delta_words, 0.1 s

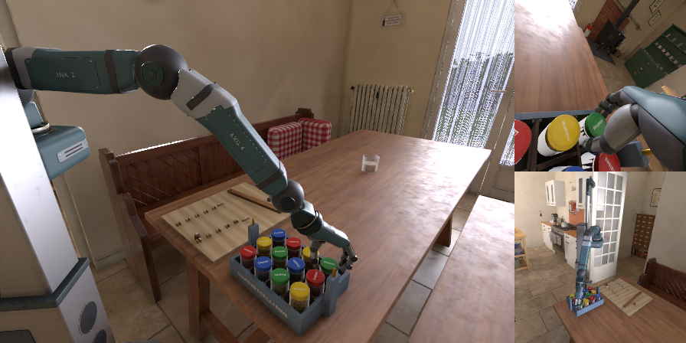R 176 484 526, 0 100 0, 100 0 -6, 51, tips 15 14 125, 24 80 126, 6 80 125. Base. Camera 1303, -1 39 92, 100 2 0

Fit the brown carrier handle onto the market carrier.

R up 9 away 1 tipaway 0 close 1t500500500i500500500m500500500 B500500500
